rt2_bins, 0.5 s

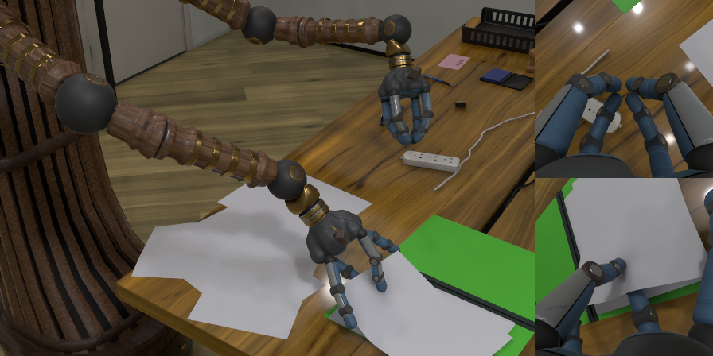R 981 -28 44, 70 9 -71, -70 -10 -71, 0, tips 0 -9 181, 126 0 171, 2 7 182, -127 0 171. L 814 471 111, 42 -42 -81, -10 -90 42, 15, tips 0 17 179, 17 0 179, 0 -17 179, -18 0 179. Base. Camera 1471 -1064 998, -50 69 -52, 82 58 -2

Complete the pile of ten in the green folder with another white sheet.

0 128 126 128 128 127 151 255 128 128 128 128 128 128 128 128 128 128 128 128 128 128 128 128 128 128 236 128 128 128 128 128 128 128 128 128 128 128 128 128 128 128
